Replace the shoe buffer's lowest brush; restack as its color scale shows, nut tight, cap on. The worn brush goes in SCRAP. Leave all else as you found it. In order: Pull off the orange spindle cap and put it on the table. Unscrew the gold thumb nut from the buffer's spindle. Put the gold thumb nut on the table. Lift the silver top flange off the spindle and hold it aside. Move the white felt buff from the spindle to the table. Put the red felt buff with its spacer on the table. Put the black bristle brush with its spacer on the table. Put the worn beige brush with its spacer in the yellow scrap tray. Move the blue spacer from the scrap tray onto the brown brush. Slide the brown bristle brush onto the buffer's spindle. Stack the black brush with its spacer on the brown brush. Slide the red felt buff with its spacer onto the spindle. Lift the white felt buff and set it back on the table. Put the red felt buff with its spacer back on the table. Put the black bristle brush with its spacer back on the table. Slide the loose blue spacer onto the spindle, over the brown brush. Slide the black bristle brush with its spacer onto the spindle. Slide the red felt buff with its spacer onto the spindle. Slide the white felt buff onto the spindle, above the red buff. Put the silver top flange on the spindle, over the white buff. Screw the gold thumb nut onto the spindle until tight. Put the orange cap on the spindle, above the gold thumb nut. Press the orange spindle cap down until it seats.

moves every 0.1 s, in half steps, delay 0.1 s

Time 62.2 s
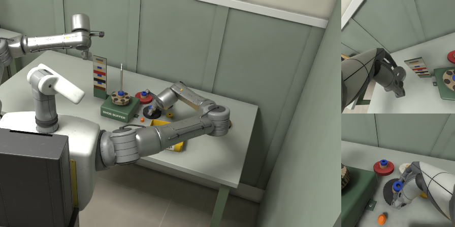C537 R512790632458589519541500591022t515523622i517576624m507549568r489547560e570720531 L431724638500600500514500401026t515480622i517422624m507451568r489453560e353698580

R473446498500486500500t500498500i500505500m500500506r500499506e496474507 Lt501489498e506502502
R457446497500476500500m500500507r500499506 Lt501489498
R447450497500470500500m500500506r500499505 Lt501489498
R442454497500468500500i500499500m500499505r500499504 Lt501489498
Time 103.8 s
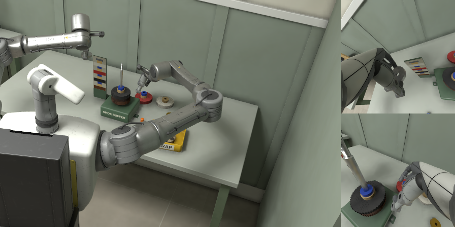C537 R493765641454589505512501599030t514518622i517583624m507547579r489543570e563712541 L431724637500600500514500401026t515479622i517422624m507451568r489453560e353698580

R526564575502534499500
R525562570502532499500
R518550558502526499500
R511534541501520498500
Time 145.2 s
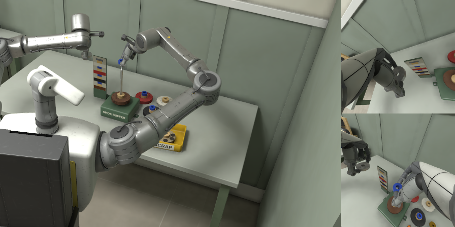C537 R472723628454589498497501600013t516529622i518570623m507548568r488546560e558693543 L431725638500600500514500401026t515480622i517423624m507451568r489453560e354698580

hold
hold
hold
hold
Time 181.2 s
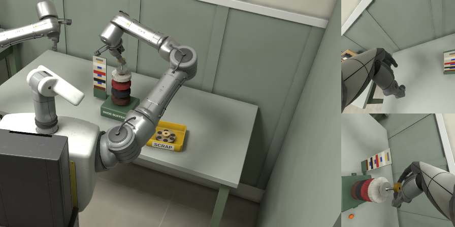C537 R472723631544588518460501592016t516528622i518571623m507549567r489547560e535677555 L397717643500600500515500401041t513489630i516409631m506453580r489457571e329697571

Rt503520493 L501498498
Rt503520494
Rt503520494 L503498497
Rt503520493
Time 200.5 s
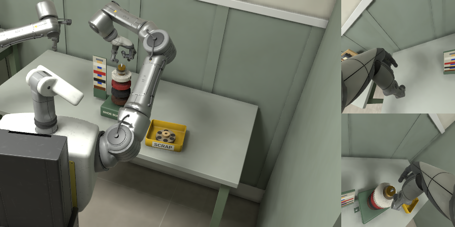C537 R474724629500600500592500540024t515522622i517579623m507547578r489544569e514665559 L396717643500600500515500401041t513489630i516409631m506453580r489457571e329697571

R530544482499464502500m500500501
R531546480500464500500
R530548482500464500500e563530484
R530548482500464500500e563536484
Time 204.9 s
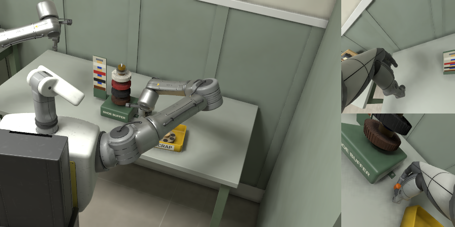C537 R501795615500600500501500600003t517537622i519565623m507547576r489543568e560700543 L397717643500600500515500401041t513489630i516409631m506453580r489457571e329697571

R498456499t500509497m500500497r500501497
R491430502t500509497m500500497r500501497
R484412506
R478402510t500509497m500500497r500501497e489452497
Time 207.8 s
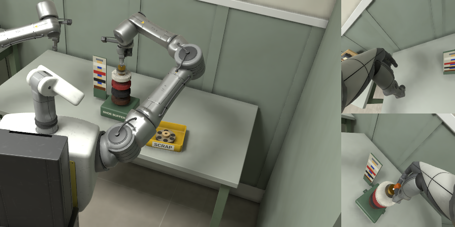C537 R473726630500600500502500600002t518538621i519565623m507548568r489547560e540671549 L397717643500600500515500401041t513489630i516409631m506453580r489457571e329697571

R499506498t502518493
Rt502518493
Rt502518493
Rt502516495i491486492
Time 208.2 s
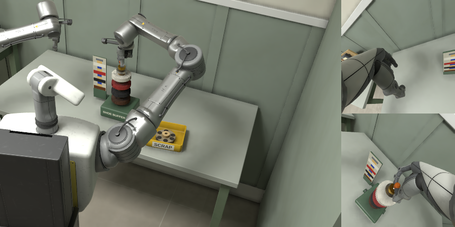C537 R473727630500600500502500600000t518539621i531562622m507548568r489547560e540671549 L397717643500600500515500401041t513489630i516409631m506453580r489457571e329697571

Rt503520492i491482489
R497500497i494480488
R501504498t504515494i498484492m500501499e495498503
R501510498t504510496i500490495r500500499
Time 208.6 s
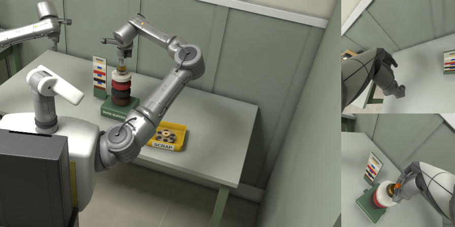C537 R473727630500600500502500600002t518538622i519564623m507548568r489547560e540671549 L397717643500600500515500401041t513489630i516409631m506453580r489457571e329697571

R501514496t504513495i502488494
R501518496t504510497i502490495
R501520496t504513496i502487494m500500501
R501518498t504515496i503484493r500500501
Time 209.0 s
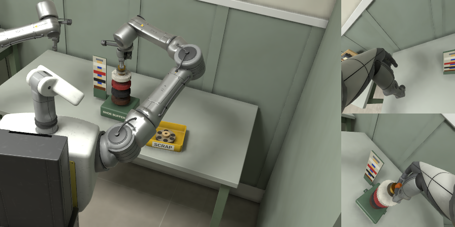C537 R473729630499600500502500600002t518539620i519566622m507549567r489547559e540671549 L397717642500600500515500401041t513489630i516409631m506453580r489457571e329697571

R502514499t504517494i504481491
Rt504520493i504480490
Rt504522491i503477488
Rt505523491i502476487
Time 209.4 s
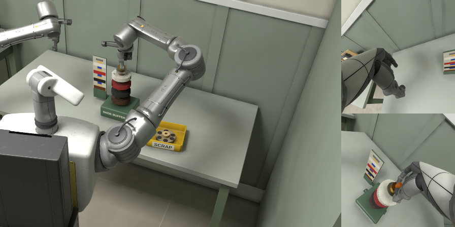C537 R473730630499600501502499600002t518539620i521565622m507549568r489547560e540672549 L397717643500600500515500401041t513489630i516409631m506453580r489457571e329697572

R501512498i504477488
Rt506529487i506472483
Rt506531486i507471482
R502516499t506531485
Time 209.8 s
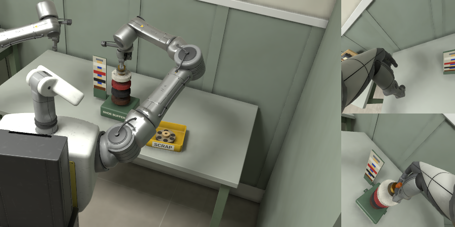C537 R473730630499600501502499600001t518539620i519565622m507549568r489547560e540672549 L397717643500600500515500401041t513489630i516409631m506453580r489457571e329697572

R502522499t506530485i507470481
R502524499
Rt503530486
Rt503530487
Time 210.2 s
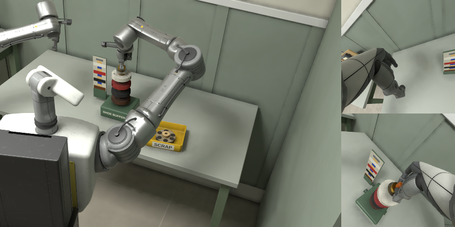C537 R473730630499600501502499600001t518540619i519565620m507549568r489547560e540672549 L397717642500600500515500401041t513489630i516409631m506453580r489457571e329697572

Rt503530487i506470483
Rt503530486
Rt503530486
Rt503530486
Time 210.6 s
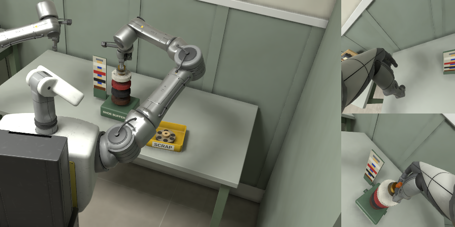C537 R473730630499600501502499600001t518539619i519565620m507549568r489547560e540672549 L397717642500600500515500401041t513489630i516409631m506453580r489457571e329697572

R501526498t503530487
R501532498t503530487
R501534496t503530486
Rt503530487
R501534498t503530487
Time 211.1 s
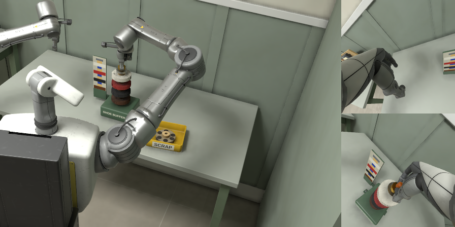C537 R473731630499600502502498600001t518540619i519565620m507549568r489547560e541672549 L397717642500600500515500401041t513489630i516409631m506453580r489457571e330697572

Rt503530488
Rt503530488
R501528498t501516495i502484493
R501516498497498497500t500500499i500499500
R501508496t500499500i500500501
R501502498i500500501
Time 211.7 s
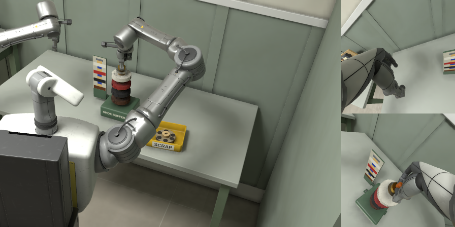C537 R473731631499600501501499600002t518538619i519565620m507549568r489547560e540672549 L397717643500600500515500401041t513489630i516409631m506453580r489457571e330697572

R501498498499500498500i500500501
R502498499
R502490499
R502478499
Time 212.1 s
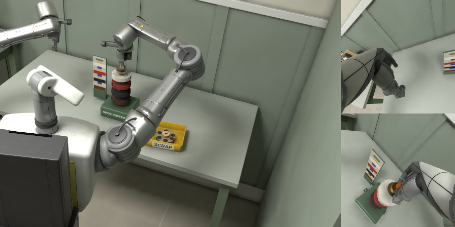C537 R473730631500600500501500600005t518536619i519566620m507549568r489547560e540672549 L397717643500600500515500401041t513489630i516409631m506453580r489457571e329697571

R501464498t500503499
R501456498
R499464498
R499482498t501503499
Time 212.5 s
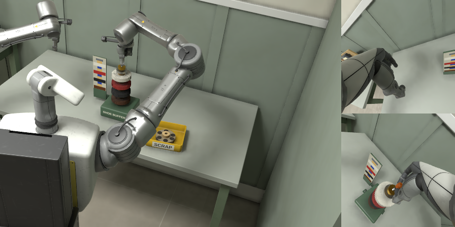C537 R473724631500600500501500600005t518537619i519567621m507549568r489547560e540670548 L397717643500600500515500401041t513489630i516409631m506453580r489457571e329697571

Ri501498499
hold
hold
hold
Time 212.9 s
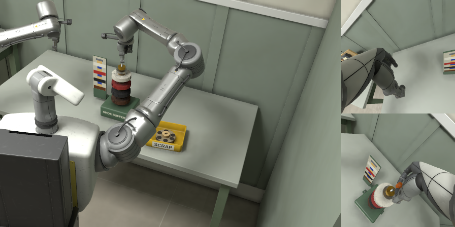C537 R473721631501600500501500600004t518537619i519567621m507549568r489547560e539669548 L397717643500600500515500401041t513489630i516409631m506453580r489457571e329697571

Ri500497499
R501500496t501503499
Rt501504498i500497498
Rt501505498
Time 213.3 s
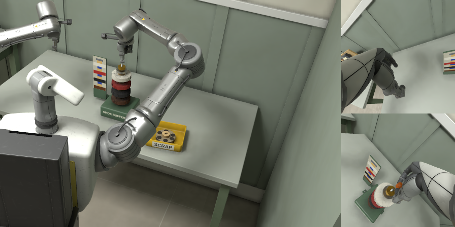C537 R473722631501600500501500600004t518537619i519567621m507549568r489547560e539669548 L397717643500600500515500401041t513489630i516409631m506453580r489457571e329697571

Rt501505498
Rt501506498i500496499
R499502498502500501500t501506498i501496499
R497514495508500502500t501507498
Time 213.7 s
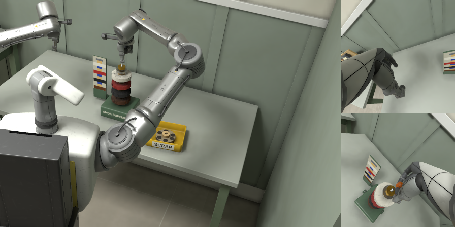C537 R473722631500600500501500600003t518539618i519567620m507549568r489547560e540669548 L397717643500600500515500401041t513489630i516409631m506453580r489457571e329697571

R498526493514500502500i501495498
R499526496510500503500i501494498
R499518496t502507497
R499512498
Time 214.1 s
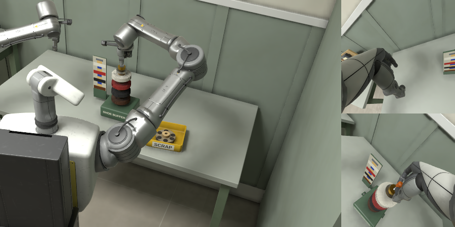C537 R473727630499600507501493600002t518540618i519568621m507549568r489547560e542671547 L397717643500600500515500401041t513489630i516409631m506453580r489457571e329697571

R499508498i501493497
R499506498i501492497
R501506498i501492496
R501506498i501491496
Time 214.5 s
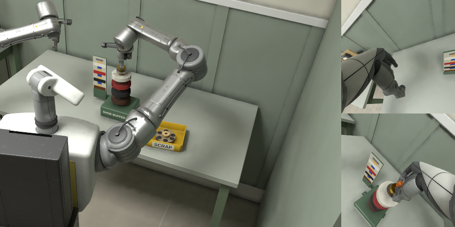C537 R473729630499600507501494600002t519541617i519568621m507549568r489547560e542672548 L397717643500600500515500401041t513489630i516409631m506453580r489457571e329697571

R501506498
Ri501491496
R499500498
Ri501490496
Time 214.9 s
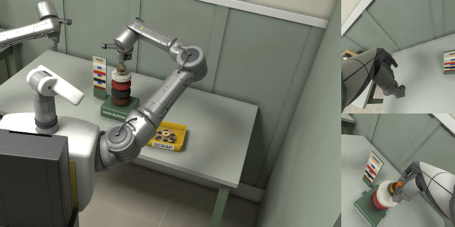C537 R473730630499600506501494600002t518540617i519567621m507549568r489547560e542672548 L397717643500600500515500401041t513489630i516409631m506453580r489457571e329697571

Ri502490496
Rt501505498i502492496
Rt500499500i501498498m500499503r500499503
Rt498493502i499504500m500498507r500499505
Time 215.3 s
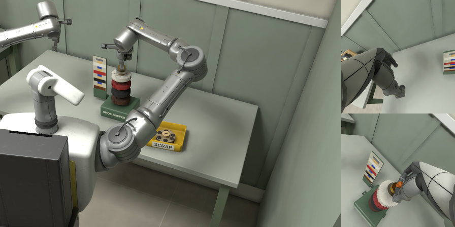C537 R473730630499600506501494600002t518539617i519567620m507549568r489547560e542672548 L397717643500600500515500401041t513489630i516409631m506453580r489457571e329697571

Rt498490503i498507501m500498508r500499506
Rt498489503i498509502m500499508r500499506
Rt498489503i498508502m500500505r500499505
Ri499506502m500500504r500498504
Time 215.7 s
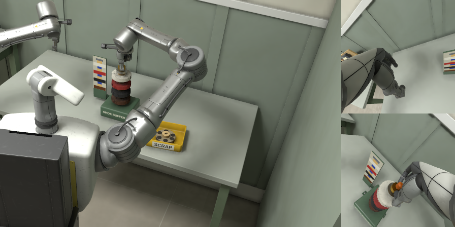C537 R473730630499600506501494600016t516528620i518575622m507547577r489545568e542672548 L397717643500600500515500401041t513489630i516409631m506453580r489457571e329697571

Rt499495502
Rr500499502
hold
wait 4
R501484498
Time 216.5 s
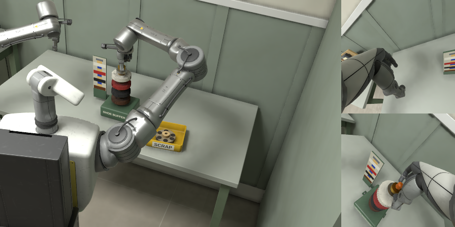C537 R473730630499600506501494600025t515522622i517579623m507547580r489544572e542672548 L397717643500600500515500401041t513489630i516409631m506453580r489457571e329697571

R501468498502500501500e493486496
R499460496508500502500e499484489
R500460494516500503500
R502466492521500506500
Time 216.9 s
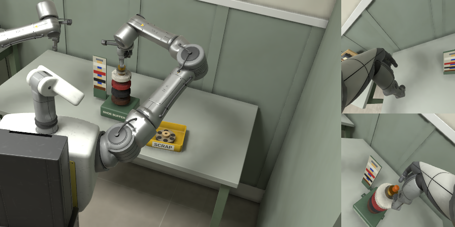C537 R473724630498599510501490599025t515522622i517579623m507547580r489544572e542669546 L397717643500600500515500401041t513489630i516409631m506453580r489457571e329697571

R502470492523500507500
R502478494519500506500
R501486496513500504500
R501492498
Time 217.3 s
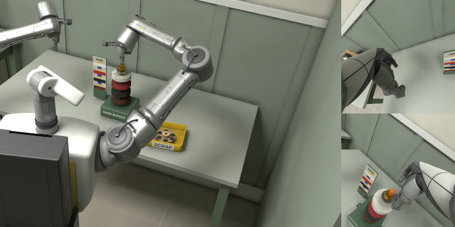C537 R473718630493596525502475597025t515522622i517579623m507547580r489544572e546668541 L397717643500600500515500401041t513489630i516409631m506453580r489457571e329697571

R499496498
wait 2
Ri500501500
Rt501509502i500510502m500500506r500500501
Rt506536503i501532505m498511534r500500519
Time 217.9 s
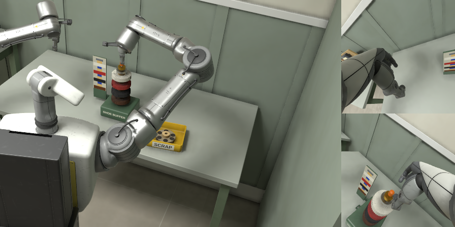C537 R473717630493596527502473596025t515522622i517579623m507547580r489544572e547668540 L397717643500600500515500401041t513489630i516409631m506453580r489457571e329697571

Rt511563493i503556495m497558555r497525550
Rt513567481i508562480m498605532r493579551
Rt510550476i509542477m500606494r492609515
Ri509519485r495587485
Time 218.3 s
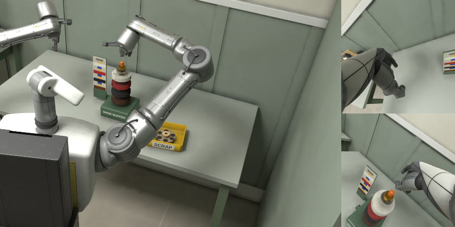C537 R473718630493596527502473596024t524578621i520635621m503600637r486568622e547668540 L397717643500600500515500401041t513489630i516409631m506453580r489457571e329697571

Ri505503497m501512491r499531485
Rt500498501i499492508m500492507r501503497
Rt498486501i491460528m499450522r501473515
Rt495468495i490426531m500406500r504428512
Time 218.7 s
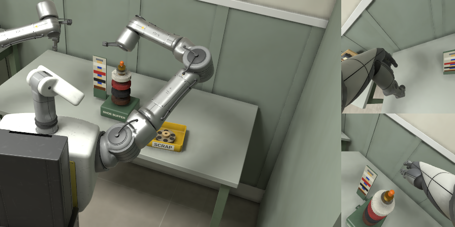C537 R473718630493596527502473596035t530602604i528652608m505657618r481648613e547668540 L397717643500600500515500401041t513489630i516409631m506453580r489457571e329697571

Rt494454485i494417519m502402461r507401475
Rt495458484i500437503m503438450r507424449
Rt498478486i501469497m502481466r504467449
Rt499492494i500489498
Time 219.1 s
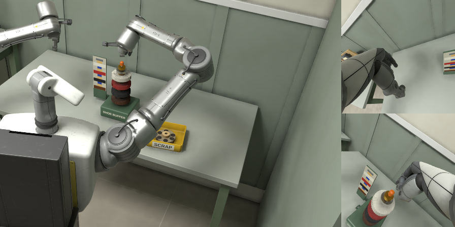C537 R473718630493596527502473596000t523558594i518568638m506550595r488548597e547668540 L397717643500600500515500401041t513489630i516409631m506453580r489457571e329697571

Rt500496498i500493498m500499494r500500491
Rt500497498i500495499m500500494
R500506492i500495499
R502512488
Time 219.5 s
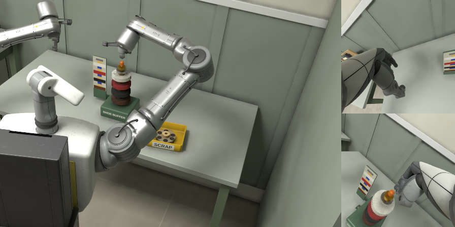C537 R473718630493596527502473596000t523549587i518554635m507547582r489543572e547668540 L397717643500600500515500401041t513489630i516409631m506453580r489457571e329697571

R500512492
R499510496
R499510498
R501510498
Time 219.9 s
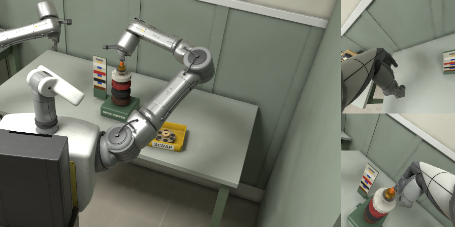C537 R473720629493596527502473596000t523548587i519551634m507547580r489543571e548669540 L397717643500600500515500401041t513489630i516409631m506453580r489457571e329697571

R501512498i500501501
R501518498
Ri500499500
Ri500501500
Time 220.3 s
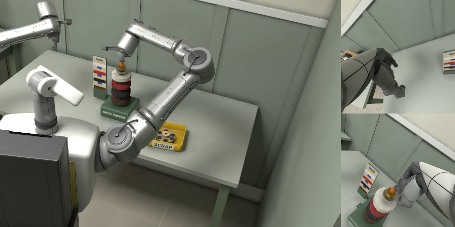C537 R473721628493596528502472596000t523548587i519551634m507547580r489543571e548669540 L397717642500600500515500401041t513489630i516409631m506453580r489457571e329697571

Ri500501500
hold
Ri500499500
R500510500i500499500
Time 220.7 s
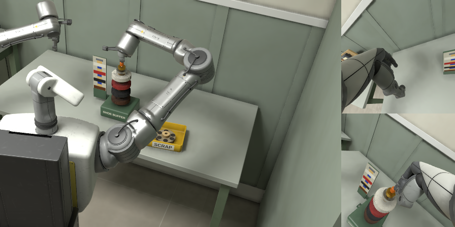C537 R473721629493596528502472596000t523548587i519551634m507547580r489544571e548669540 L397717643500600500515500401041t513489630i516409631m506453580r489457571e330697572

R500498500
R500482500i500501500
R501460498
R511444493498500499500
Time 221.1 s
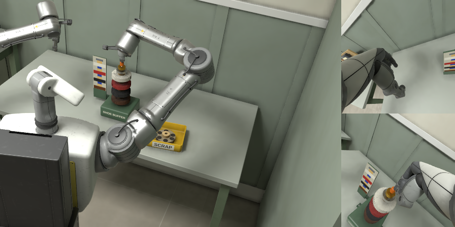C537 R473720629493596527502474596000t523548587i519550634m507547580r489544571e548669540 L397717643500600500515500401041t513489630i516409631m506453580r489457571e330697572

R533442489492500498500
R560448487487500496500i500502501
R584460485483500495500e526498468
R599472484479500494500
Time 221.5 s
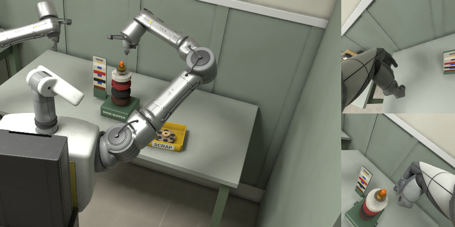C537 R480709627495598521502479598000t522547587i519549634m507547580r489543571e551667535 L397717643500600500515500401041t513489630i516409631m506453580r489457571e329697571

R599476482477500493500
R591478483479502494500
R571482488483502495500
R545488490489500497500
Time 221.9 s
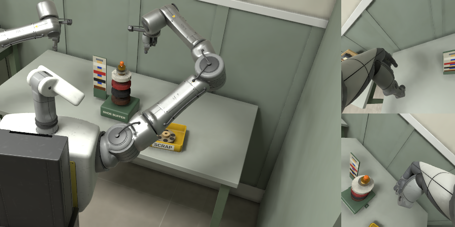C537 R502703623499600506502494600000t523548587i519551634m507547580r489543571e557668528 L397717643500600500515500401041t513489630i516409631m506453580r489457571e329697571

R518494495
hold
R497498497
hold
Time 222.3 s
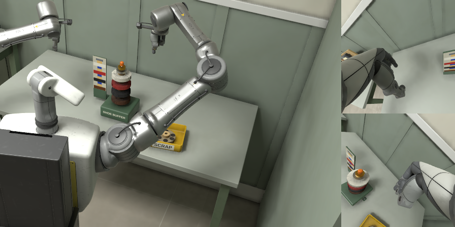C537 R508702622500600500502500600000t523548587i519551634m507547580r489543571e558669527 L397717643500600500515500401041t513489630i516409631m506453580r489457571e329697571

hold
Ri499501500
Rt500501506i499507502m500500503
Rt497495527i498525505m499502519r500498510
Rt491473545i501544505m498522543r499508537
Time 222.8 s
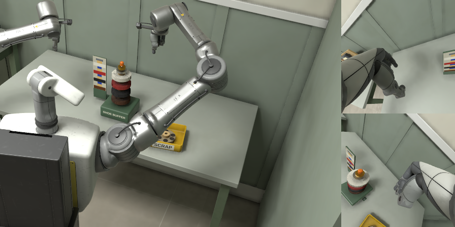C537 R508702622500600500502500600000t522548590i518554635m507547582r489543571e558669527 L397717643500600500515500401041t513489630i516409631m506453580r489457571e329697571

Rt488447539i504546500m499546548r498536556
Rt490450520i506537496m499561534r499565548
Rt494466503i506523496m502539515r501561523
Rm502522502r501532503
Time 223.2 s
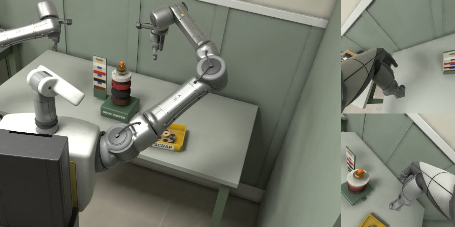C537 R508702622500600500502500600086t510498634i522602638m505598635r488589632e558669527 L397717643500600500515500401041t513489630i516409631m506453580r489457571e329697571

Rm501509499r501514498
Rt500499500
hold
Rm500501500
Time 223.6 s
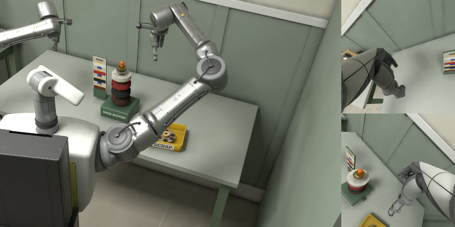C537 R508702622500600500502500600103t509490633i525612635m506612635r489612631e558669527 L397717643500600500515500401041t513489630i516409631m506453580r489457571e329697571

hold
hold
hold
hold
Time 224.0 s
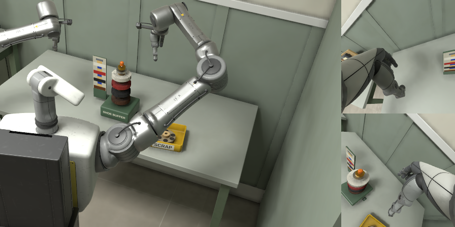C537 R508702622500600500502500600103t509490633i525612635m506613635r489613631e558669527 L397717643500600500515500401041t513489630i516409631m506453580r489457571e329697571

hold
hold
hold
hold
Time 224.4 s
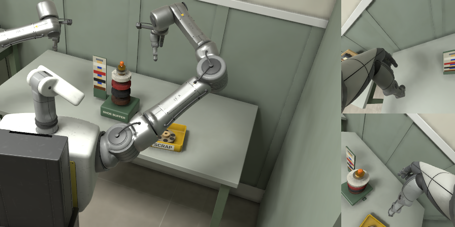C537 R508702622500600501502499600103t509490633i525612635m506613635r489613631e558669527 L397717643500600500515500401041t513489630i516409631m506453580r489457571e329697571

done
